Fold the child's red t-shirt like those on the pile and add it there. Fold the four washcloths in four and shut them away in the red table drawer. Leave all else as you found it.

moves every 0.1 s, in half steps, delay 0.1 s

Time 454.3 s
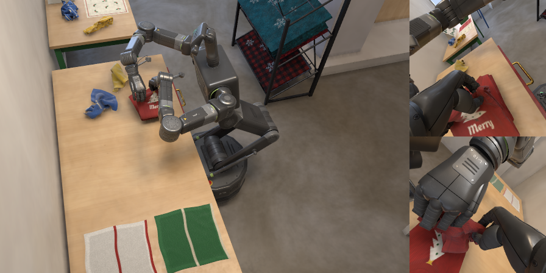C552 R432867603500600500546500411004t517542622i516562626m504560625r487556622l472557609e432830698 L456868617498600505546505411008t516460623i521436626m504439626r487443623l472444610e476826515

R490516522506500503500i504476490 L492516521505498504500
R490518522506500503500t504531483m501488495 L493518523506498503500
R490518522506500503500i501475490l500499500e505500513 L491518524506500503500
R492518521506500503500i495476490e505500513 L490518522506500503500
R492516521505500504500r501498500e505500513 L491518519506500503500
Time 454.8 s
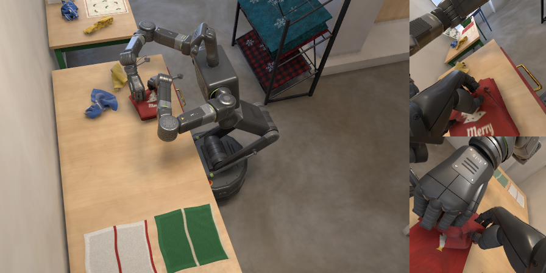C552 R429872608498600504546505412004t521541623i526561626m504560626r487555622l472556609e433831701 L453872622496600509546510412008t516460623i521436626m504438626r487443623l472444610e474829518

R492516518504500502500t499533482 L492516518505500504500
R491514517504500502500i489480492 L492516518505500504500
R491514517r500498499 L494514517
R494516517i490479491r500498499 L493516516
R494516517i493476490m501488495l500499500 L493514516
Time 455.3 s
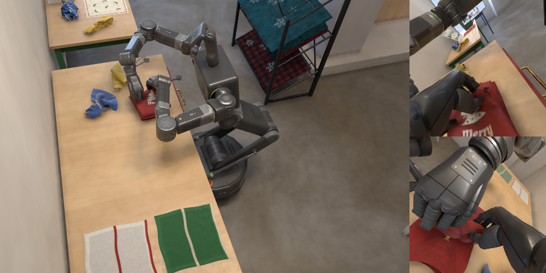C552 R426876613496600508546509412004t520541623i527561626m504559625r488554622l472555609e434832703 L450877627493599513546514412007t516460623i522436626m504438626r487443623l472444610e471834521

R495514515 L495514515
R494510510 L497510511
R497508506 L497508506
Rr500498500
L503500501500500500500
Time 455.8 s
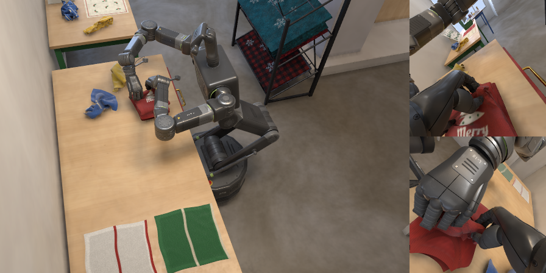C552 R424880617496600507546508412004t519541623i524561626m504559626r488554622l472554609e436834706 L448880630493599513546514412007t516460623i522436626m504438626r487443623l472444610e469836524

hold
L502498499
hold
L502498499
hold
R502498496 L504498495
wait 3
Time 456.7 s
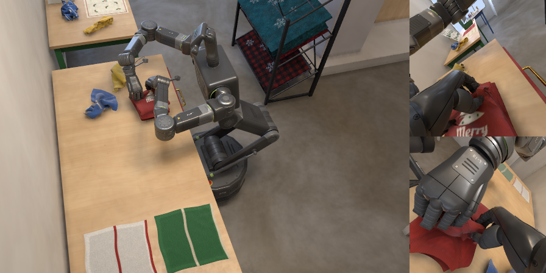C552 R424880617496600508546509412004t519541623i524561626m504559626r487553622l472554609e435834706 L449881630493599512546514412007t516460623i522436626m504438626r487443623l472444610e470836524

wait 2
R503492498 L503494498
R504486495503500501500 L503486498503500501500
R503478494504500502500 L504478495506500503500
R505474493505500504500 L505472493507500505500
R505470493506500503500 L506470490507500505500
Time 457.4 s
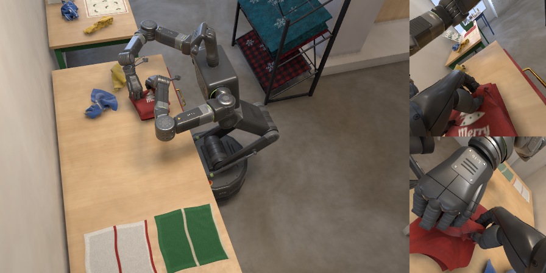C552 R425877616495599509546510412004t519541623i524561626m504559626r487553622l472554609e435833705 L449878630493599515545517412007t516460623i522436626m504438626r487443623l472444610e470836523

R508470493506500503500 L507470492506500503500
R507468492506500503500t501534481 L507470492506500503500
R508470490e496476486 L507470492
R507470489505500504500 L507470489504500502500
R507472489506500503500 L507470489504500502500
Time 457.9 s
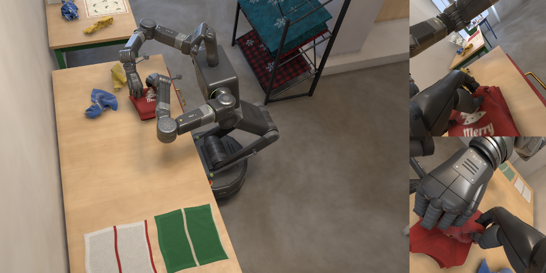C552 R426870614493599514546516412004t519541623i524561626m504559626r487553622l472554609e434827701 L450871628490598519545522413007t516460623i522436626m504438626r487443623l472444610e473833519

R509472488506500503500 L509472488506500503500
R508472486505500501500 L507472489
R507476489504500502500 L507478489504500502500
R505480493504500502500 L507482492
R504490495 L504490495
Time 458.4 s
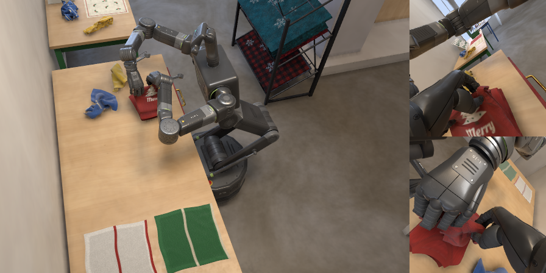C552 R427864612491598518545520413004t519541623i524561626m504559626r487553622l472554609e433823697 L451865625488597523544526414007t516460623i522436626m504438626r487443623l472444610e475832515

hold
R502498499i496475490
hold
Ri499475489
hold
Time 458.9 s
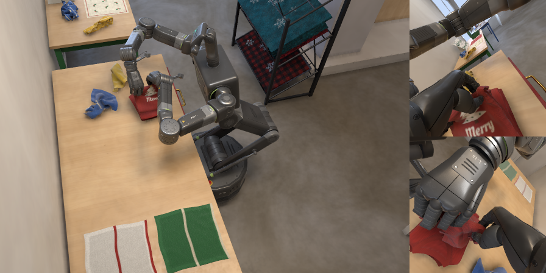C552 R427864611490598518545521413003t517542623i515561626m504558625r487553622l472554609e433823697 L451865625488597523544525414007t516460623i522436626m504438626r487443623l472444610e475831515

hold
Rm501488495
hold
hold
hold
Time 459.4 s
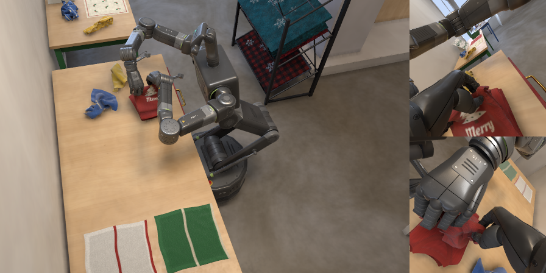C552 R427864612490598518546521413003t518542623i515561626m504558626r487552622l472554609e433823697 L451865625488597523544525414007t516460623i522436626m504438626r487443623l472444610e475831515

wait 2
R497496499l501499500 L497496499
R491494501 L491494501
R481492499 L482492501
R475492501 L477492500e498494504
R472492500 L472492500e498492501
R472492500 L474492499
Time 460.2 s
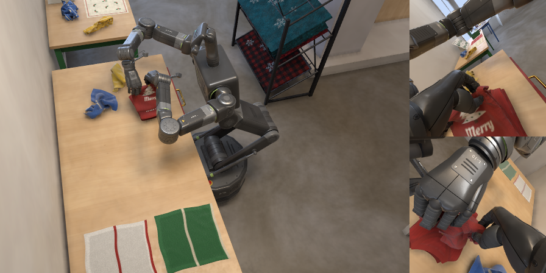C552 R424863612491598518546521413003t518542623i516561626m504558626r487552622l473553609e432823696 L448864625488597523544525414007t516460623i522436626m504438626r487443623l472444610e475831516

R473494497 L474494499
R473496497 L473494497
R472496496 L470496497
R469498495 L469498495
R468498493e495494480 L468500493
